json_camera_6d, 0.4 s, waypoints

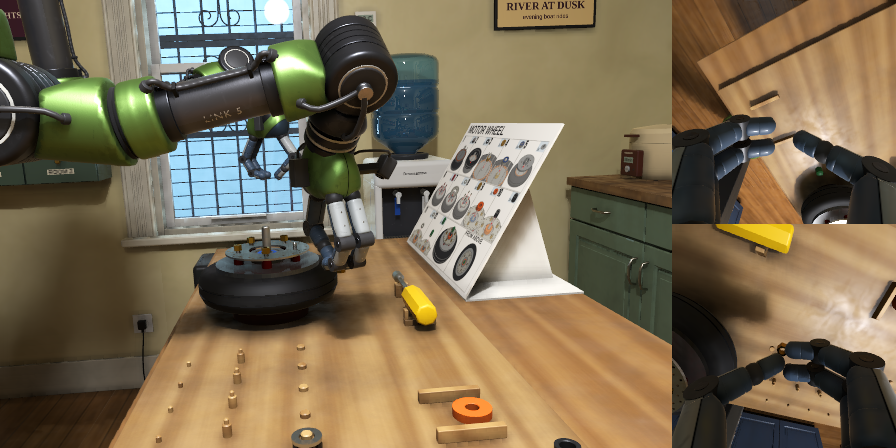R -1 52 659, 7 98 18, 48 13 -87, 0, tips 0 -8 130, 12 10 131, -12 6 130. L -133 -92 1156, 4 98 18, 91 4 -41, 16, tips 0 17 129, 12 -16 131, -12 -15 131. Base. Camera 284, -4 -98 -18
{"right": {"position": [-0.001, 0.052, 0.659], "rotation": [0.877, -0.145, 0.457, 0.475, 0.131, -0.870], "gripper": 0.000, "thumb": [0.000, -0.008, 0.130], "index": [0.012, 0.010, 0.131], "middle": [-0.012, 0.006, 0.130]}, "left": {"position": [-0.133, -0.092, 1.156], "rotation": [0.412, -0.182, 0.893, 0.910, 0.038, -0.412], "gripper": 0.016, "thumb": [0.000, 0.017, 0.129], "index": [0.012, -0.016, 0.131], "middle": [-0.012, -0.015, 0.131]}, "base": [0.000, 0.000, 0.000]}

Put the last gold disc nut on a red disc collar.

{"right": {"position": [-0.050, 0.007, 0.754], "rotation": [0.894, -0.121, 0.431, 0.446, 0.155, -0.882], "gripper": 0.000, "thumb": [0.000, -0.005, 0.128], "index": [0.012, 0.006, 0.130], "middle": [-0.012, 0.006, 0.130]}, "left": {"position": [-0.133, -0.092, 1.157], "rotation": [0.412, -0.182, 0.893, 0.910, 0.038, -0.412], "gripper": 0.016, "thumb": [0.000, 0.017, 0.129], "index": [0.012, -0.016, 0.131], "middle": [-0.012, -0.015, 0.130]}, "base": [0.000, 0.000, 0.000]}
